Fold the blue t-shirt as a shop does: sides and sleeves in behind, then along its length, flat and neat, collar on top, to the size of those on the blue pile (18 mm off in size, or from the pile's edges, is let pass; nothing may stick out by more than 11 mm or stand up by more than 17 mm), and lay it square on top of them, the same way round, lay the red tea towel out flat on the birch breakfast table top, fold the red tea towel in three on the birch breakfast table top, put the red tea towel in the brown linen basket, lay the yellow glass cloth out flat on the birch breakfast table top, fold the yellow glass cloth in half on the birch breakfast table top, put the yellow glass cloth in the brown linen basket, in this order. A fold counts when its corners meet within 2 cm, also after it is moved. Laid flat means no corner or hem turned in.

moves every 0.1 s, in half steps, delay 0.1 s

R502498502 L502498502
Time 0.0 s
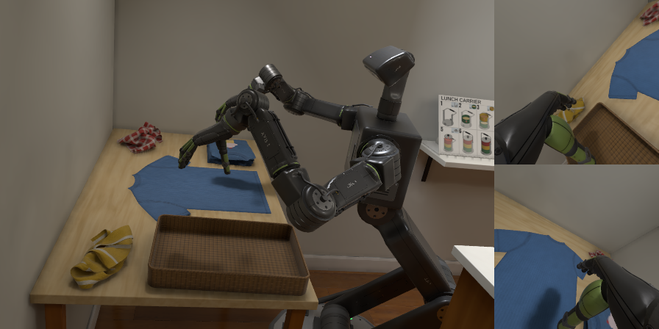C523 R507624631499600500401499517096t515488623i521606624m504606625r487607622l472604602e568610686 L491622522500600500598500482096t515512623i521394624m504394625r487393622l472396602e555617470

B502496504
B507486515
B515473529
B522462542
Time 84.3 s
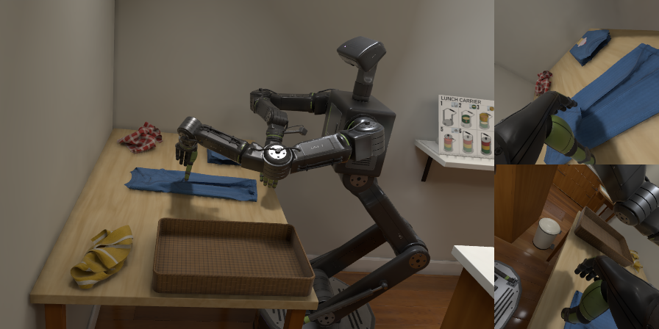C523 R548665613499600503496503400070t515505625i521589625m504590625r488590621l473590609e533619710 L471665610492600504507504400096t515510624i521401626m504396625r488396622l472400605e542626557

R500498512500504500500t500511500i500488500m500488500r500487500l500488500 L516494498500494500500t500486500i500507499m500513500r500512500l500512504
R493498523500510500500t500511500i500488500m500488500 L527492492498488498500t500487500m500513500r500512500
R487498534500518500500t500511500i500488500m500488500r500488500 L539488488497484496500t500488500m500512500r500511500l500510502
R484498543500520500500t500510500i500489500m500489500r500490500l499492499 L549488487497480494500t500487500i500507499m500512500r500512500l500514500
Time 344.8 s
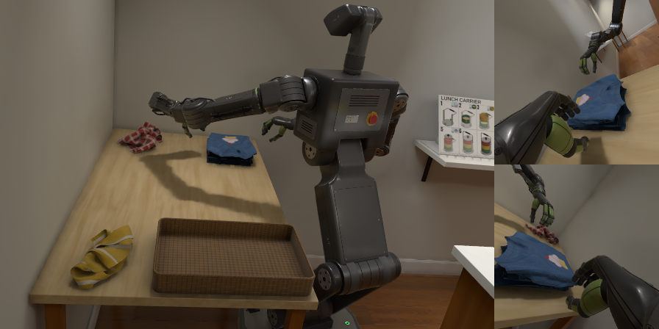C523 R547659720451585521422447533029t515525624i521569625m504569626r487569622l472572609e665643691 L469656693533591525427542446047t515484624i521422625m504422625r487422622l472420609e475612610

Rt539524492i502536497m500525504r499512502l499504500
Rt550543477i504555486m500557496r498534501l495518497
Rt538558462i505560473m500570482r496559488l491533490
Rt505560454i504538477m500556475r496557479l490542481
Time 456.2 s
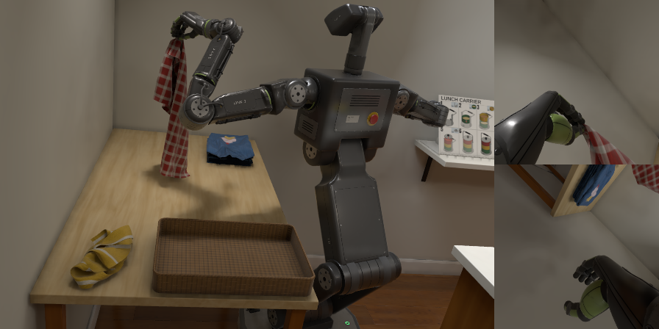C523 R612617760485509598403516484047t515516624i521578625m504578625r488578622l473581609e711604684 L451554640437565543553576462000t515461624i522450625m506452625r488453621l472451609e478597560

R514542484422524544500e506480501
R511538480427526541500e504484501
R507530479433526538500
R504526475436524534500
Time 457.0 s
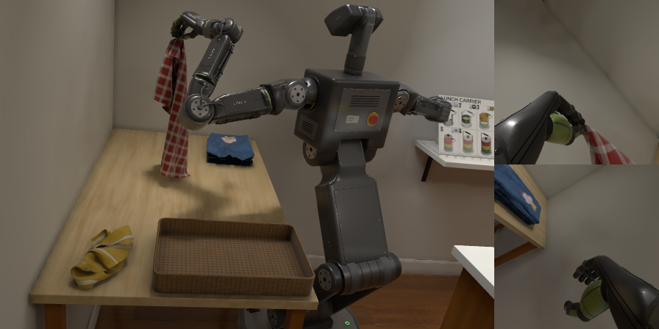C523 R615634750483585550413464533047t515516624i521578625m504578625r488578622l473581609e712599684 L451554640437565543553576462000t515461624i522450625m506452625r488453621l472451609e478597560

R499506482466516517500
R498502484472512514500
R500500488477510509500
R501500490483506507500
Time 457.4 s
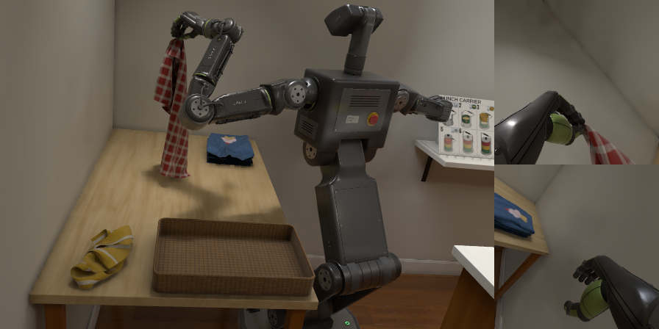C523 R615636745476593528423464552047t515516624i521578625m504578625r488578622l473581609e713598684 L451554640437565543553576462000t515461624i522450625m506452625r488453621l472451609e478597560

R499498494491504505500
R500498498496502503500
hold
hold
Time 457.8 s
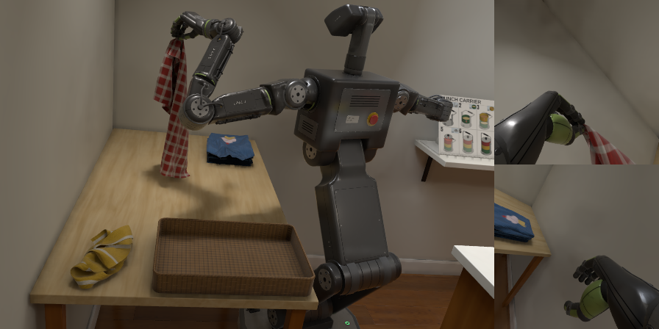C523 R614636744473594521426466558047t515516624i521578625m504578625r488578622l473581609e713598684 L451554640437565543553576462000t515461624i522450625m506452625r488453621l472451609e478597560

hold
hold
R500500500
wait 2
R500498500
L500498500
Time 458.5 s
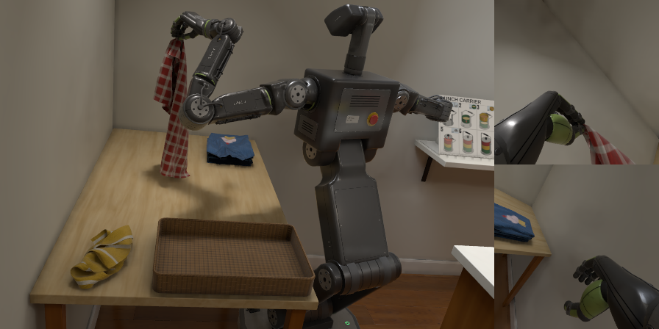C523 R614637744473594521426466558047t515516624i521578625m504578625r488578622l473581609e713598684 L451554640437565543553576462000t515461624i522450625m506452625r488453621l472451609e478597560

L500498502 B500500501
L501498506500502500500 B500500503
L503498508 B500500504
L503498508500502500500 B500500505
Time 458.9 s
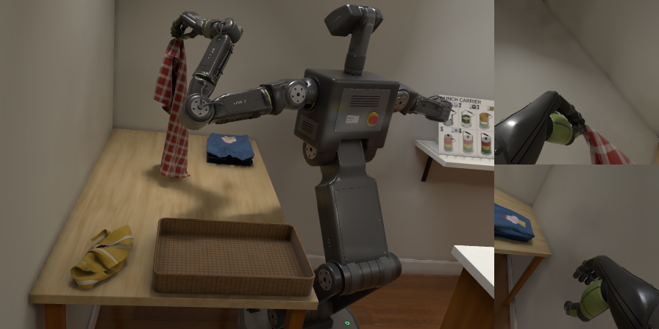C523 R614637744473594521426466558047t515516624i521578625m504578625r488578622l473581609e712598684 L451554640437565543553576462000t515461624i522450625m506452625r488453621l472451609e478597560

L503498510500502500500 B500499506
L504498514502504500500 B500499507
L505498518 B500499508
L505498518500504500500 B500499509
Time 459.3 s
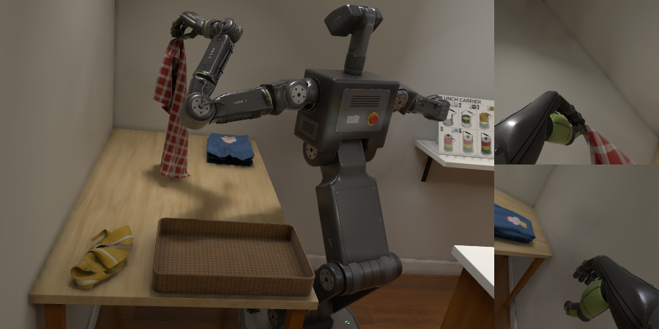C523 R612637744473594521425466557047t515516624i521578625m504578625r488578622l473581609e711598687 L451554640437565544553576462000t515461624i522450625m506452625r488453621l472451609e479595558

L503498520500504500500 B501499510
L503498522500504500500 B501500511
L503498524500506500500 B500500513
L504498526500506500500 B500499514
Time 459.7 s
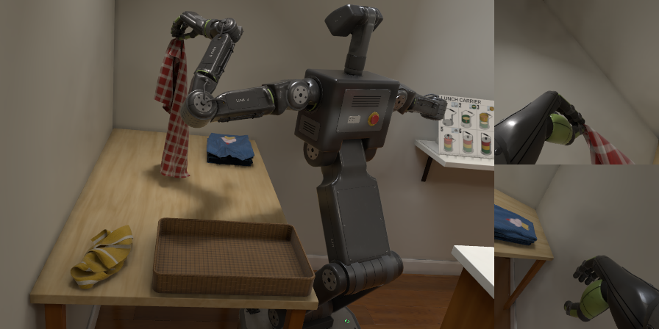C523 R609636745472594520424466555047t515516624i521578625m504578625r488578622l473581609e709598690 L451554641437565544553576463000t515461624i522450625m506452625r488453621l472451609e480592555

L506498525500506500500 B500498514
L508496529500506502500 B500499515
L509498531500506502500 B500499516
L507498533500508500500 B501499517
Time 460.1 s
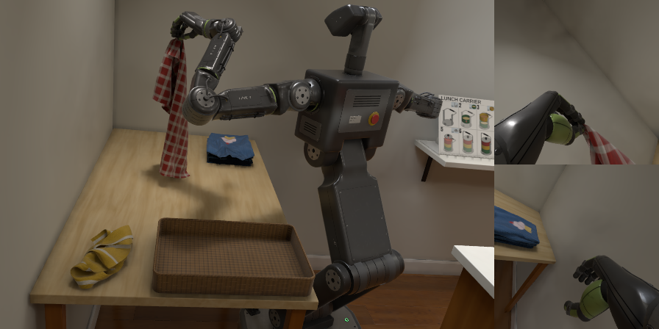C523 R603637745472594519421466551047t515516624i521578625m504578625r488578622l473581609e706598695 L451554640437565544553576462000t515461624i522450625m506452625r488453621l472451609e482589551

L505500534500508500500 B501498518
L508498537502508500500 B501498519
L508498537502508500500 B500499520
L509496537500508500500 B500499520
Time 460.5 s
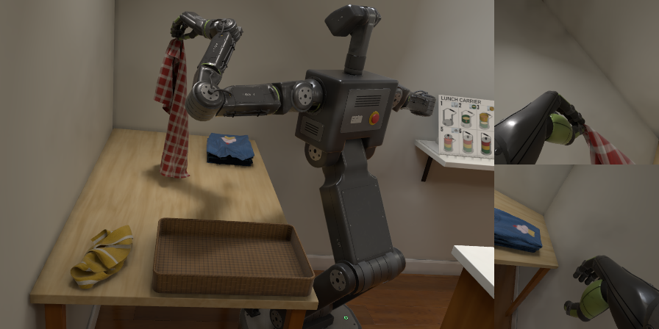C523 R596637746471594517418466547047t515516624i521578625m504578625r488578622l473581609e702598701 L451554641438565544552576462000t515461624i522450625m506452625r488453621l472451609e484583547

L508498537500508500500 B500498521
L508498539500508500500 B501498521
L509498545500510500500 B501499522
L509498545500510500500 B501499523
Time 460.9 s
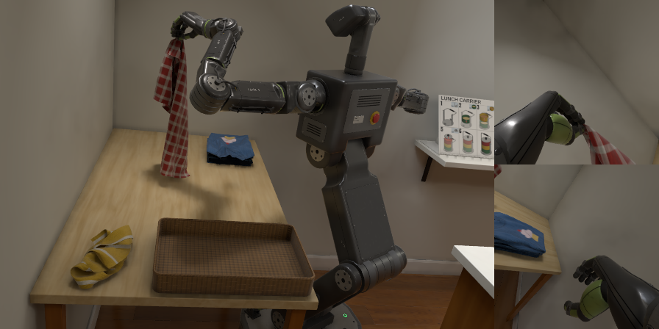C523 R588636745470594515416466541047t515516624i521578625m504578625r488578622l473581609e696598707 L451554640438565544553576463000t515461624i522450625m506452625r488453621l472451609e488576542

L508498543500510502500 B500498523
L508498543500510502500 B500498524
L511496545502510500500e490472526 B500498524
L511496547502510500500e489472524 B501498525
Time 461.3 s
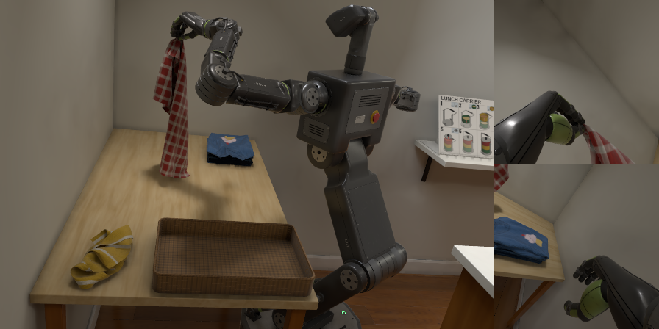C523 R579637745469594513413466536047t515516624i521578625m504578625r488578622l473581609e690598714 L451554641437565544552576462000t515461624i522450625m506452625r488453621l472451609e492569538

L509500547500510500500 B501498524
L509498547500510500500 B501498525
L509498547500510500500 B500498525
L511496547500510500500 B500498525
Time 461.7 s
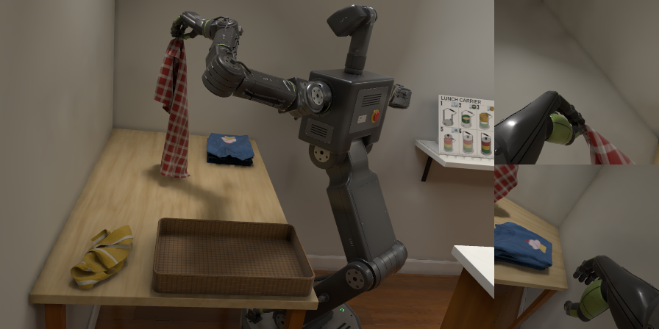C523 R571637744468594511411466530047t515516624i521578625m504578625r488578622l473581609e683598721 L451554641438565544552576462000t515461624i522450625m506452625r488453621l472451609e496562536

L511498547500510500500 B501498525
L511498547502510502500 B501498526
L509498549502510502500 B501498526
L509498547500512500500 B500498525
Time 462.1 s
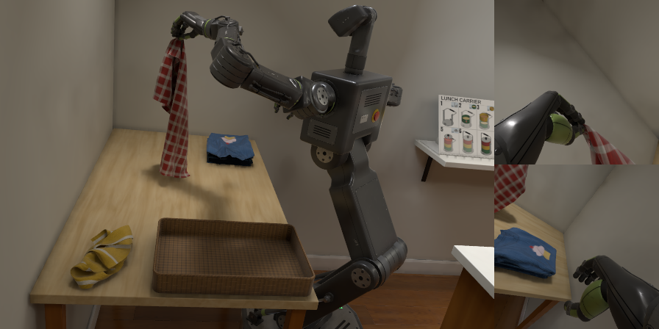C523 R560637741467594508409466522047t515516624i521578625m504578625r488578622l473581609e674598728 L451554641437564544553576463000t515461624i522450625m506452625r488453621l472451609e500556535

L511498547500510500500 B500499525
L511496545500510500500 B500499525
L511496545500510500500 B501498525
L509498545500510500500 B501498524
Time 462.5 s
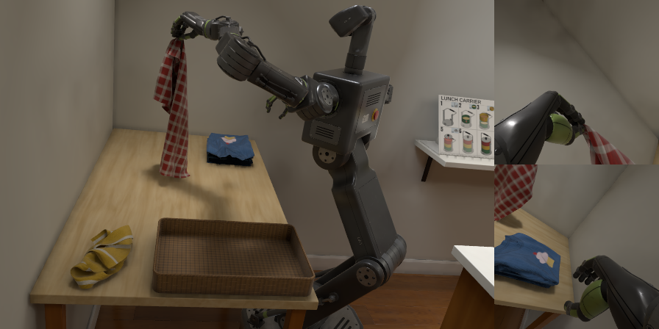C523 R551637738466594506407466515047t515516624i521578625m504578625r488578622l473581609e666598733 L451554641437565544553576462000t515461624i522450625m506452625r488453621l472451609e505550534

L511498547500510502500 B501498524
L511498545502510500500 B500498524
L510496541502510500500 B500498524
L510496541500510500500 B501498523
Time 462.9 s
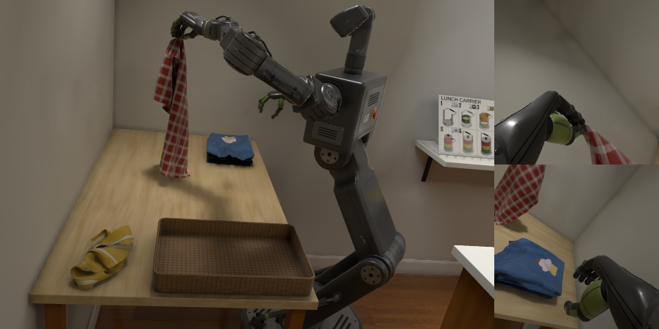C523 R542637735466594503406466508047t515516624i521578625m504578625r488578622l473581609e657598738 L451554641438565544553576462000t515461624i522450625m506452625r488453621l472451609e508547535

L510496539500508502500e486494530 B501498522
L508500541500508500500e484498529 B500499521
L508500539500508500500e488494528 B500499521
L509496537500510500500 B501499521
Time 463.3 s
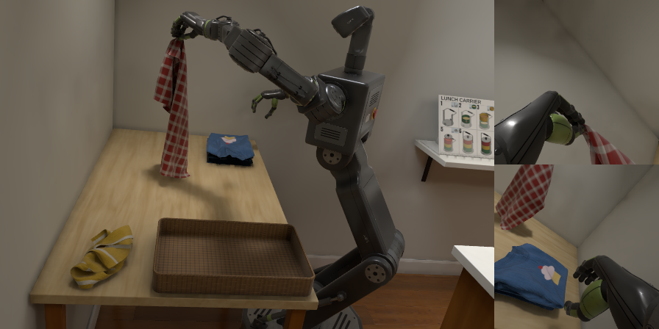C523 R535637731466594501406466502047t515516624i521578625m504578625r488578622l473581609e649598742 L451554641437565544553576462000t515461624i522450625m506452625r488453621l472451609e511545535

L507496535502508500500 B501498520
L507498535502508502500 B500498519
L509500533500508502500 B500498518
L509496531500506500500 B500499517
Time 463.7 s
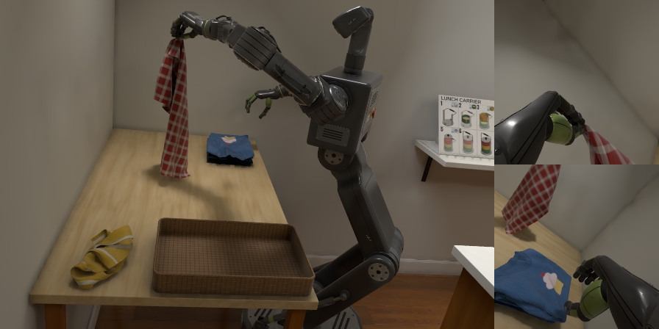C523 R528637727466594499406466496047t515516624i521578625m504578625r488578622l473581609e642598745 L451554641438564544553576463000t515461624i522450625m506452625r488453621l472451609e514543536

L508496529500506500500 B501499516
L506498525500506500500 B501499516
L503498524500506500500 B500499515
L505498523500506500500 B500499514
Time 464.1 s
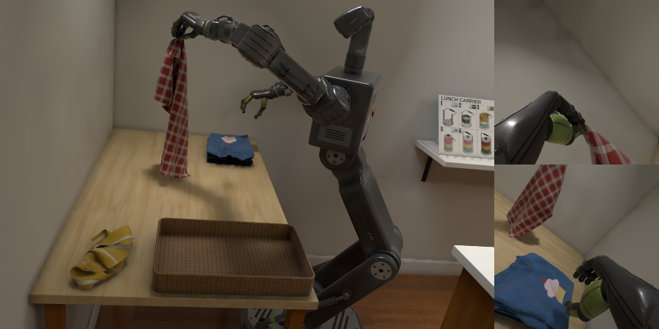C523 R524637725466594497406466492047t515516624i521578625m504578625r488578622l473581609e635598748 L451554641437565544552576462000t515461624i522450625m506452625r488453621l472451609e516542537

L509498523500506500500 B500499512
L507496519502504500500 B500499511
L505498518502504500500 B500499511
L504498516500504502500 B501499510
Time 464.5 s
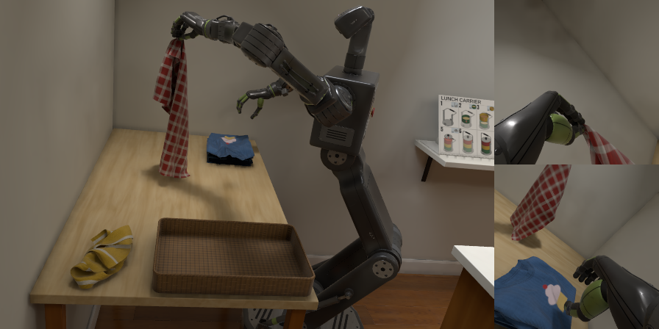C523 R519637721466594496407466488047t515516624i521578625m504578625r488578622l473581609e631598749 L451554641438565544553576462000t515461624i522450625m506452625r488453621l472451609e518541537

L504498514500504502500 B501500509
L502498512500504500500 B500500507
L503498508 B500500506
L505496505 B500499505
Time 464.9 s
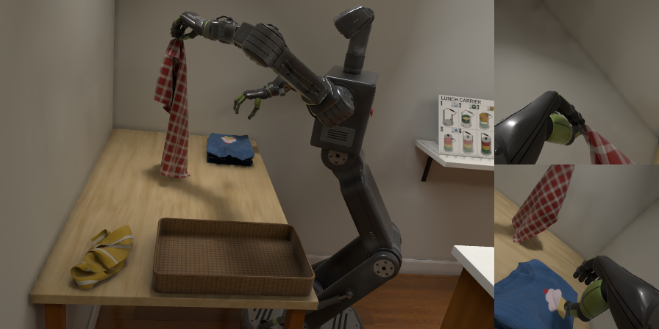C523 R516637719466594495407466486047t515516624i521578625m504578625r488578622l473581609e627598750 L451554641438565544552576462000t515461624i522450625m506452625r488453621l472451609e519541538

L505496505 B500499504
L503498504500502500500 B500500503
hold
L501498496
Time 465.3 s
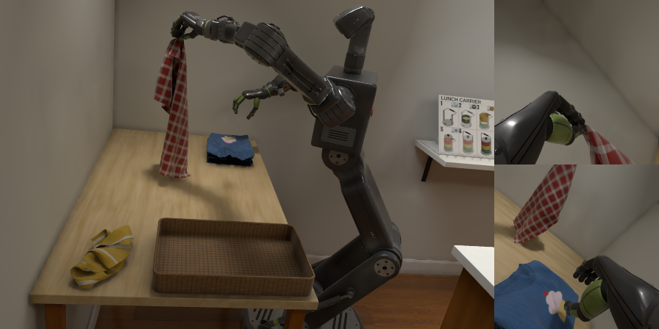C523 R515637718466594494407466484047t515516624i521578625m504578625r488578622l473581609e625598751 L451554641437565544553576462000t515461624i522450625m506452625r488453621l472451609e520540538

hold
hold
hold
hold
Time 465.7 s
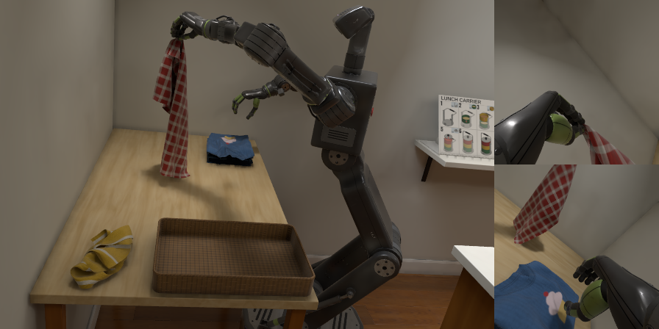C523 R515637718466594494407466484047t515516624i521578625m504578625r488578622l473581609e625598750 L451554641438565544553576462000t515461624i522450625m506452625r488453621l472451609e520540538

hold
hold
hold
hold
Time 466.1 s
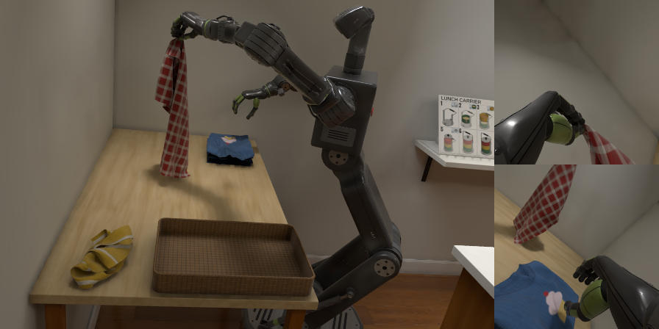C523 R515637718466594494407466484047t515516624i521578625m504578625r488578622l473581609e625598750 L451554641438565544552576462000t515461624i522450625m506452625r488453621l472451609e520540538

hold
hold
hold
hold
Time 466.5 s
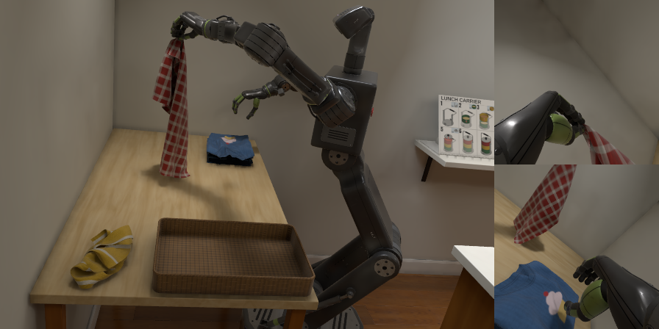C523 R515637718466594494407466484047t515516624i521578625m504578625r488578622l473581609e625598750 L451554641438565544552576462000t515461624i522450625m506452625r488453621l472451609e520540538

hold
hold
hold
hold
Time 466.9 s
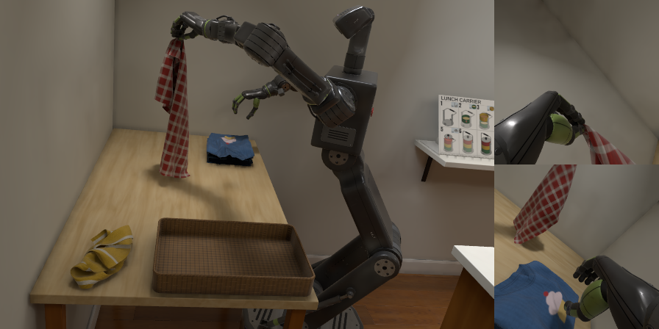C523 R515637718466594494407466484047t515516624i521578625m504578625r488578622l473581609e625598750 L451554641438565544552576462000t515461624i522450625m506452625r488453621l472451609e520540538

hold
hold
hold
hold
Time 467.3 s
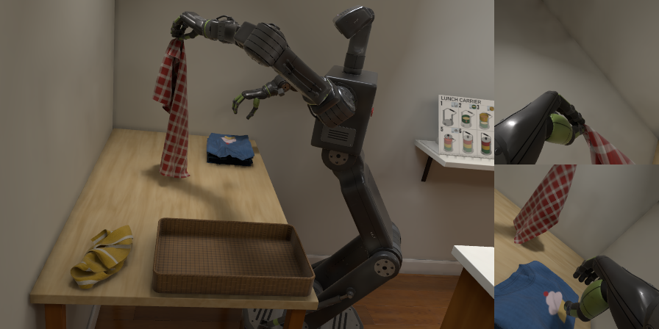C523 R515637718466594494407466484047t515516624i521578625m504578625r488578622l473581609e625598750 L451554641438565544552576462000t515461624i522450625m506452625r488453621l472451609e520540538

hold
hold
hold
hold
